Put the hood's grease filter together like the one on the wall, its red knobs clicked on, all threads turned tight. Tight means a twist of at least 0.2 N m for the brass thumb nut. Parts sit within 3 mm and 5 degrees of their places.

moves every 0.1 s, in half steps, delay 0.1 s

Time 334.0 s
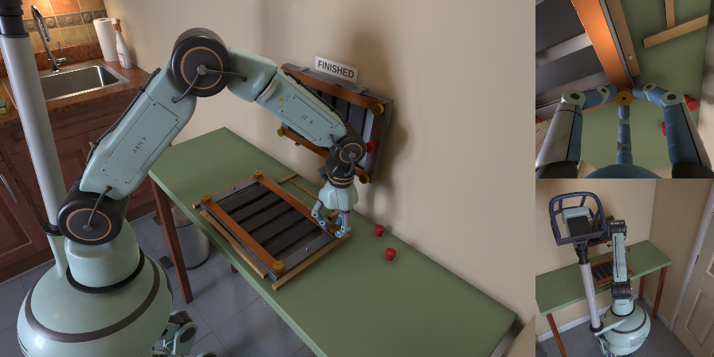C537 R542657409501600500600499503027t500479645i518511646m481510646e471546400

R500500500498390499500
R500500500498388499500t500500501
R500500500499388502500
R500500500499388502500
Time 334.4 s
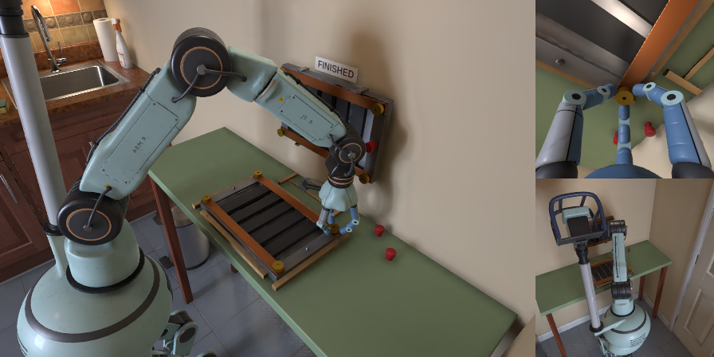C537 R542657409500600500565500576028t500478647i519511647m480511647e471546400

R500500500500388500500t500499500i501500500
R500500500500390500500m500501500
R500500500500388500500
R500500500500390500500
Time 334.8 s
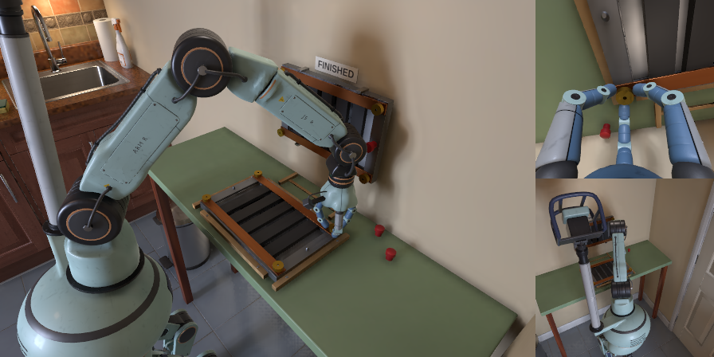C537 R542657409500600500486500599029t500477647i520511647m480511647e471546400

R500500500498388499500i500501500
R500500500498388499500
R499500502500386500500
R500500500500390500500
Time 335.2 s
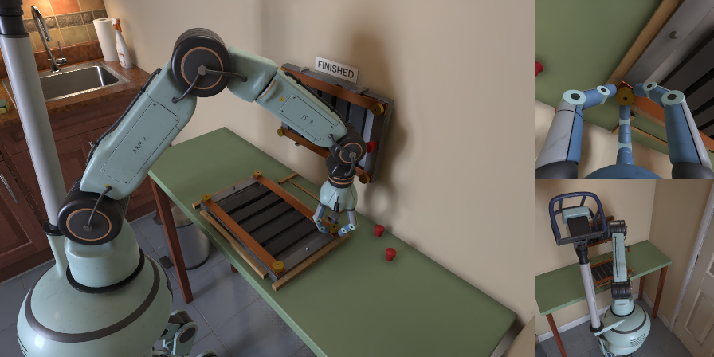C537 R542657410500600500417500555030t500477647i520512647m480511647e471546400

R500500500500398500500
R500500500500434500500
hold
hold
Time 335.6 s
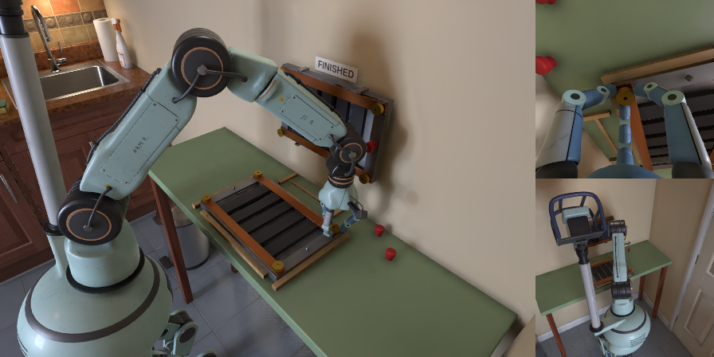C537 R542657409500600500400500509030t500477647i520512647m480511647e471546400

hold
Rt500505500i496497500m504498500
hold
R500498500500502500500t500505500i496497500m504498500
R500500500500510500500t500501500i499500500
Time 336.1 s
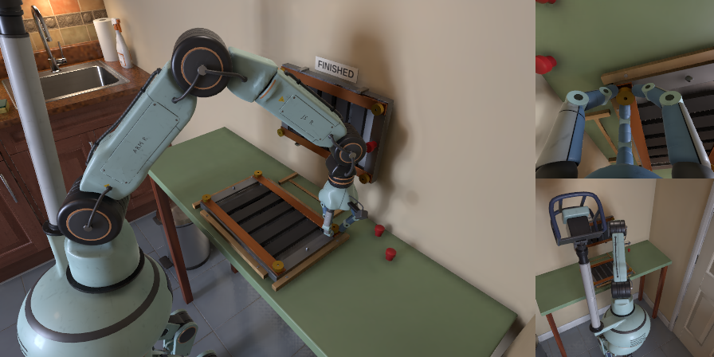C537 R542657409500600500401500510024t500481647i517510647m483510647e471546400

R500500500500548500500t500505498i493496497m506496497
R500500500500588500500t500510495i487493493m512493493
R500500500500608500500t500514494i482490490m516490491
R500500500500610500500
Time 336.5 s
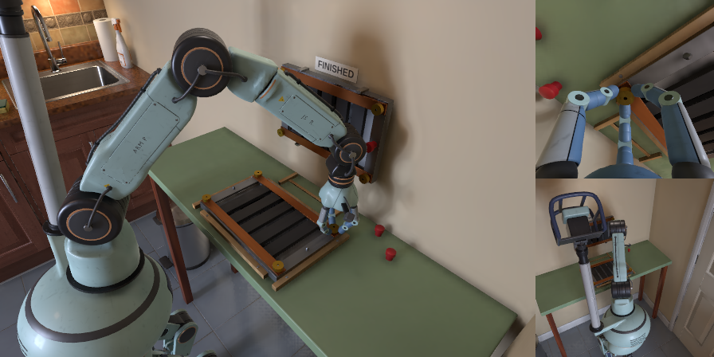C537 R542657409500600500415500552021t500482646i517509647m484509646e471546400

R500498500500612500500t500512494
R500498500500610500500m514492492
R499498502501610498500
R499498502501612498500
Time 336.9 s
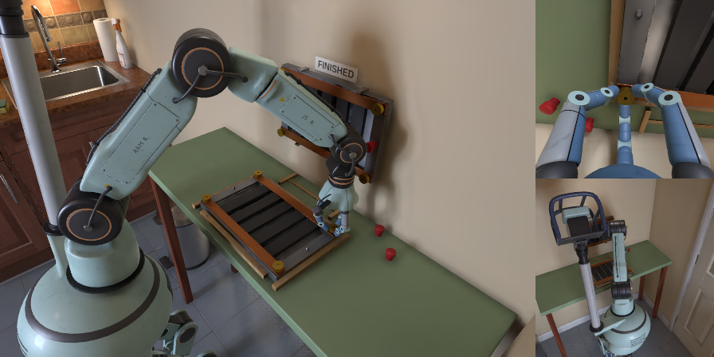C537 R542657409501600500492500600020t500482646i517509646m485509646e471546400

R499498502502612501500
R499498502502610501500
R500498500500612500500
R499498502500614500500
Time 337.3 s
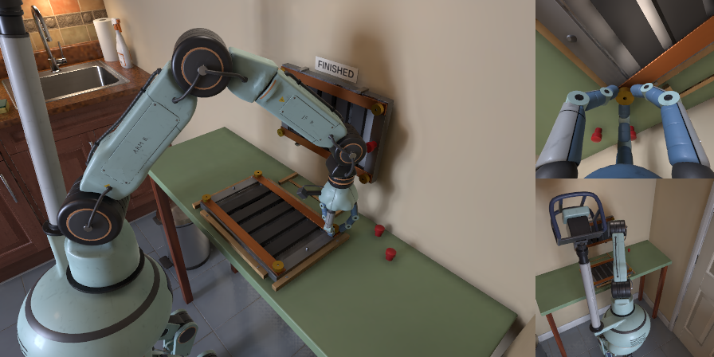C537 R542657409500600500569500572020t500482646i516509646m484508646e471546400

R501498503501612498500
R501498503501612498500
R501498503500610500500
R502498501502614501500
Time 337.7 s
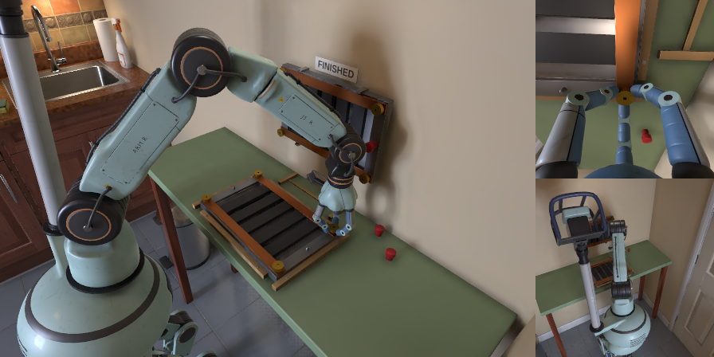C537 R542657409500600499600500497020t500482646i516509646m484508646e471546400

R502498501501612498500
R502498501501612498500
R502498501500610500500
R502498501500604500500
